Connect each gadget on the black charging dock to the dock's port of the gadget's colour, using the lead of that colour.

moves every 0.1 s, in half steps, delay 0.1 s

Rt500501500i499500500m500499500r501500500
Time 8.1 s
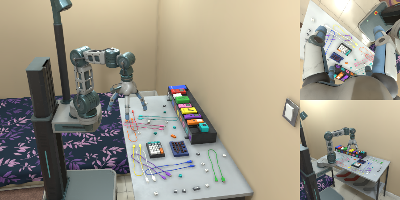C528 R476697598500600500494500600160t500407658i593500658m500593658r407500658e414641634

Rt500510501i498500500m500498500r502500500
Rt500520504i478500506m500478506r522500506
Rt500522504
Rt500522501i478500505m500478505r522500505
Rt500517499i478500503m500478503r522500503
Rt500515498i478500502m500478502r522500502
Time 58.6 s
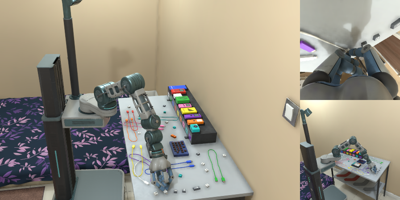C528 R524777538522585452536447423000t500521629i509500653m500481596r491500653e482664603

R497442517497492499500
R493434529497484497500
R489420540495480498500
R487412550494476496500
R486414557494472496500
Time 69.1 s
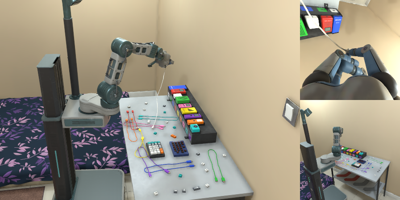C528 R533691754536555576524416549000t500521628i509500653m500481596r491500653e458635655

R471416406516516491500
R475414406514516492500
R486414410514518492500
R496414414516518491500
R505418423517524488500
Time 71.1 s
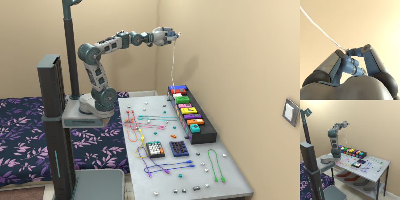C528 R542628697591504542504400501000t500521628i509500653m500481596r491500653e425635628

hold
R498498514
R494498527
R492500536
R493500538
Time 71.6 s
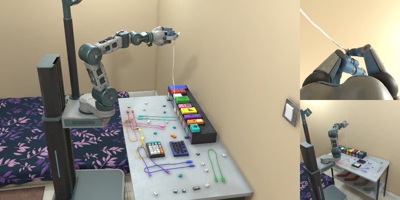C528 R542628700591504542504400501000t500521628i509500653m500481596r491500653e429635628

R490498546
R488496556499498498500
R488496565499496498500
R486494572500494500500
R484494582500494500500
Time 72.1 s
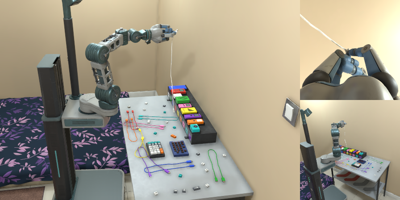C528 R539627713590503543503400501000t500521628i509500653m500481596r491500653e436635631

R483492589500492500500
R481492594500492500500
R479492599500492500500
R480492601502492499500
R481492599502494499500
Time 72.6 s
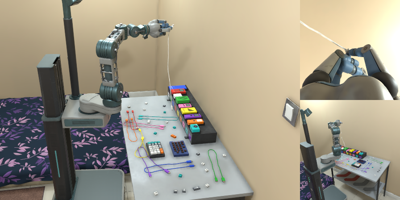C528 R534625740586504550503400502000t500521628i509500653m500481596r491500653e449633648

R481492590500494500500
R481492585500492500500
R484494575500492500500
R487500567499494498500
R489514558
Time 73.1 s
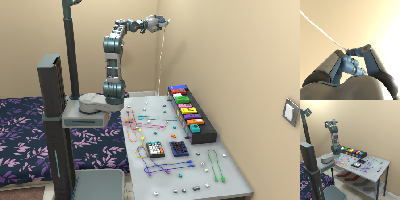C528 R529624763583504555504400502000t500521628i509500653m500481596r491500653e453633665

R488528551502498499500
R490538542
R493542534
R494544527
R496540520
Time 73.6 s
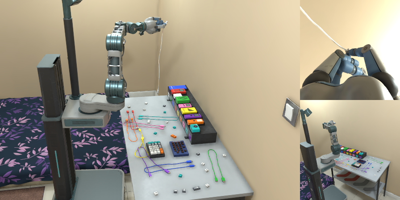C528 R527632775582503556503400501000t500521628i509500653m500481596r491500653e454634674

R498524510
hold
hold
hold
hold
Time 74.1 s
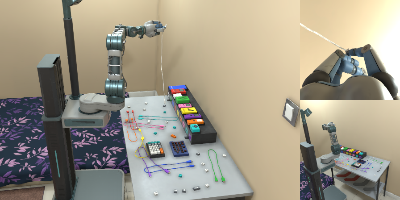C528 R526637776582503557503400501000t500521628i509500653m500481596r491500653e454634676

R500512500497500503500
R500526500494500507500
R497532499493500510500
R497532499493500510500
R495530498493500510500
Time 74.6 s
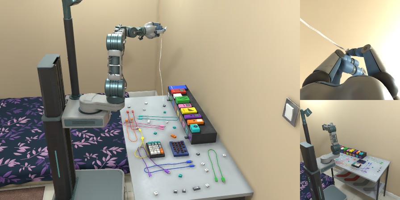C528 R526642776582509556508400505000t500521628i509500653m500481596r491500653e454634676

R490534498492500510500
R481540497491500513500
R474548496488500517500
R470552496487500519500
R466552498487500519500
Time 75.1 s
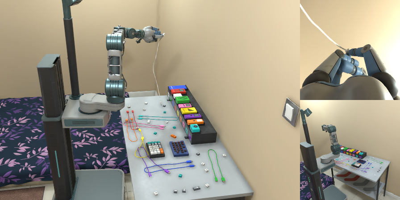C528 R521653776580524555520403514000t500521628i509500653m500481596r491500653e453634675

R464550499487500519500
R462554499487502519500
R458564504488506521500
R449574508487510524500
R444580512485512524500
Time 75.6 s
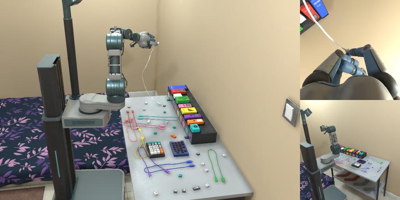C528 R511669776575544549537410523000t500521628i509500653m500481596r491500653e452634680

R444584512483514525500
R444586512484514527500e483518556
R447586513486514528500
R453588512486512528500
R464594516486512528500
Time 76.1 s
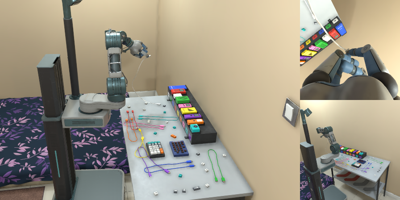C528 R496693778567567533560426529000t500521628i509500653m500481596r491500653e448639695

R475598518489514525500
R487600519492514521500
R500600520496514515500
R512602521496516511500
R521600523497514508500
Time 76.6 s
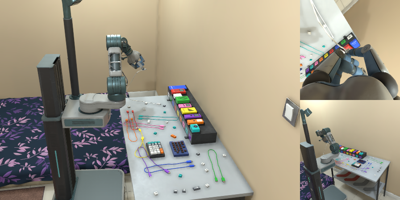C528 R491720783557580519576440525000t500521628i509500653m500481596r491500653e449646710

R529598524499514507500
R536596521500514509500e520556550
R540596521501512508500
R544594520500508504500
R547592516501504502500
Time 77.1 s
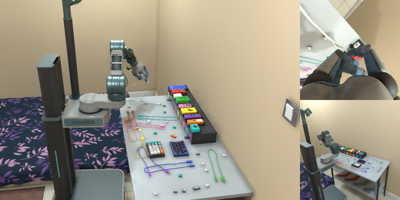C528 R500746789553584510583446515000t500521628i509500653m500481596r491500653e454661725

R548586514501502502500
R548578509
R539560509
R527540506
R514516502
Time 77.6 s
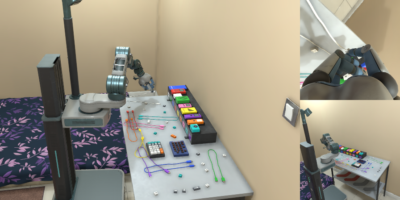C528 R511767792552585508584447514000t500521628i509500653m500481596r491500653e461672732

hold
R500498500
hold
hold
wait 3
R506500480
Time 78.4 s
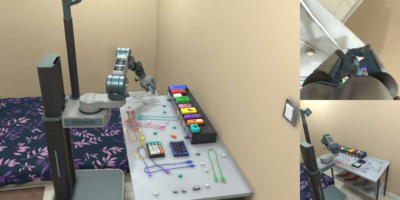C528 R512768792552585509584447514000t500521628i509500653m500481596r491500653e461672732

R512498459
R516498447
R517498444
R516498442
R518498442
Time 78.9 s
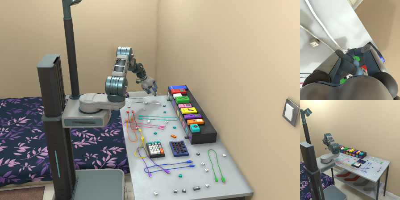C528 R516768779552585509584447514000t500521628i509500653m500481596r491500653e463668723

R518498442
R517498444499500498500
R514498452
R510498465
R506500480
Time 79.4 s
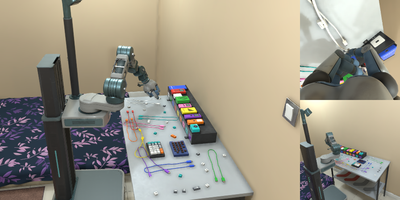C528 R520767766553584509583446514000t500521628i509500653m500481596r491500653e465663714

hold
hold
hold
hold
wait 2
R498494501500514500500
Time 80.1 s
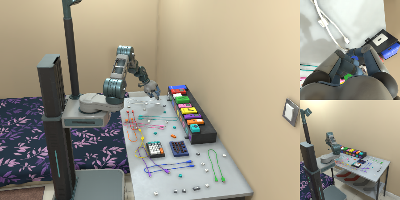C528 R520767765553584509583446514000t500521628i509500653m500481596r491500653e465663714

R499490503500526500500
R499490507500534500500
R500492511500536500500
R498496514500536500500e499528536
R498500514500534500500
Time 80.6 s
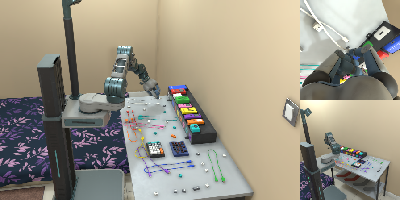C528 R520765766553585495584447492000t500521628i509500653m500481596r491500653e464667721

R498504510500526500500
R497510508500516500500
R498516505499508498500
R501520502
R502522499
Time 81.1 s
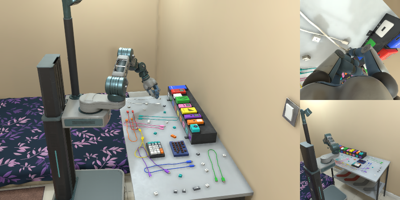C528 R519768768552584486581446478000t500521628i509500653m500481596r491500653e464672728

R499522498
R500522500
R498522501
R500520500
R500518500
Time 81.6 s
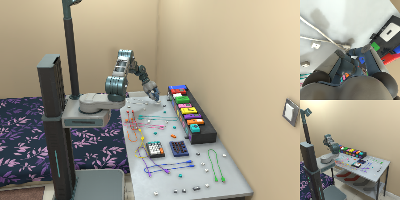C528 R520774768552584486581446478000t500521628i509500653m500481596r491500653e464675729

hold
R500504500
hold
hold
Ri508500500r492500500
hold
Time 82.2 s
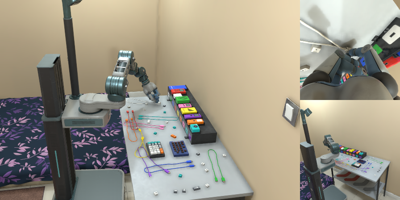C528 R520776768552584486581446478000t500521628i509500652m500481596r491500652e465676729

Ri508500500r492500500
Ri512500502r488500502
Ri507500504r493500504
Ri504500504r497500504
Ri499500503r502500503
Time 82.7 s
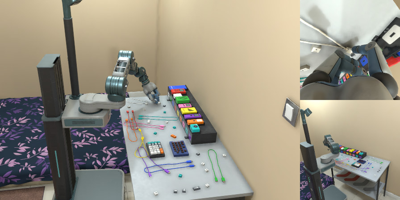C528 R520776768552584486581446478000t500521628i522500656m500481596r478500655e465676729

Ri498500502r502500502
hold
hold
hold
R495504502501504502500
R492508506501510502500
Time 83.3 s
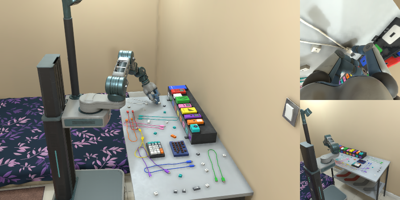C528 R520776768552584486581446478000t500521628i520500657m500481596r480500657e465676730

R490510507501512502500
R492510506500510500500
R495506502500506500500
hold
hold
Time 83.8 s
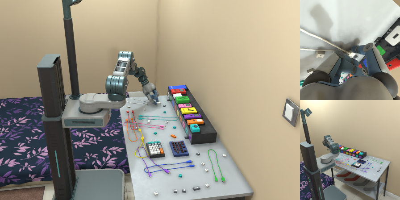C528 R517778769550585482580447471000t500521628i520500657m500481596r480500657e464679733

hold
Ri492500500r508500500
hold
Ri491500500r508500500
Ri491500499r509500499
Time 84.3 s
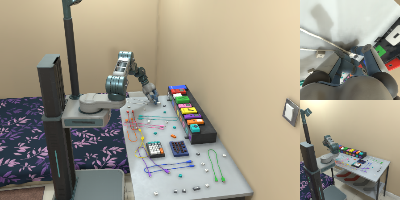C528 R517778769550585482580447471000t500521628i516500659m500481596r484500659e464678733

R500500500i491500499r509500499
Ri490500498r509500499
Ri487500495r511500497
Ri482500492r516500494
Ri482500490r519500490
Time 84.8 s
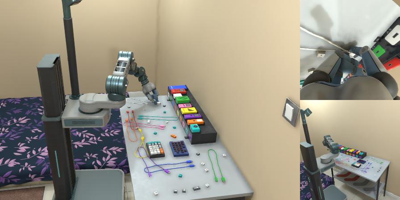C528 R517777769550585482580447471000t500521628i514500661m500481596r485500661e464678733

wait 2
R502496499i494500496
R502490499i493500495
R502486499i491500495
R500488500i485500492
R500492500i482500492r513500493
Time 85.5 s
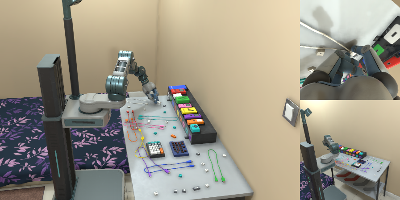C528 R518775769550585482580447471000t500521628i518500661m500481596r492500658e464677732

Ri484500492r509500495
hold
hold
hold
hold
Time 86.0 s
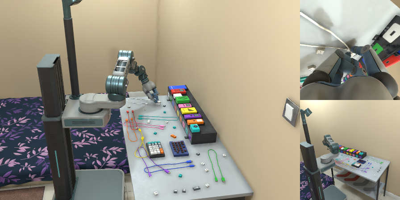C528 R518775769550585482580447471000t500521628i517500660m500481596r491500658e464677732

hold
R497500497502486499500
R493502494502472499500
R490502492504466498500
R490502493504468498500
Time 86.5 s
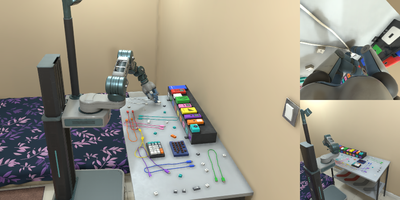C528 R517775769552585489583447481000t500521628i516500660m500481596r491500658e463674727

R493502494502472499500
R493504494502476499500
R497508497
R499510498
R500508500
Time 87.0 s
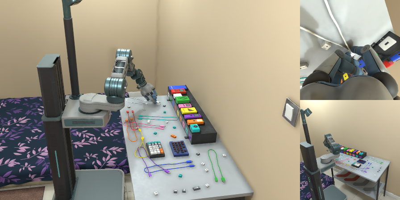C528 R515776768554584502584446497000t500521628i516500660m500481596r491500658e462672722

hold
hold
Ri506500499r492500500
Ri509500499
Rr491500500
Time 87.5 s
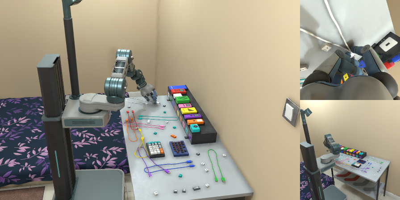C528 R515777768554584501584446496000t500521628i518500659m500481596r488500658e462672722

R500500500500498500500i506500499r491500500
Ri499500499r496500500
Ri496500499
hold
hold
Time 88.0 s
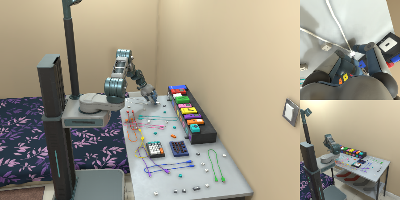C528 R515777768554584502584446497000t500521628i522500658m500481596r480500658e462672722

Rr500500499
hold
hold
R501500502498512501500
R502500505498524501500
R504502509498530501500
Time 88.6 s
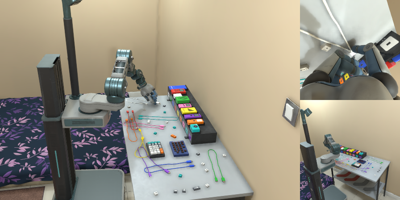C528 R515777768553584497584446490000t500521628i520500658m500481596r480500657e462673725

R505502506498530501500
R506502504498530501500
R505500506498530501500
R503500507498528501500
R505500506498524501500
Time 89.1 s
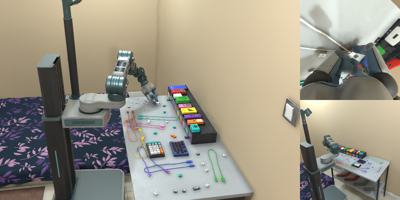C528 R517777770550585481579447469000t500521628i520500658m500481596r480500657e464678733

R503502503500514500500
hold
hold
R499500498500500500500
R500500500i492500500r508500500
hold
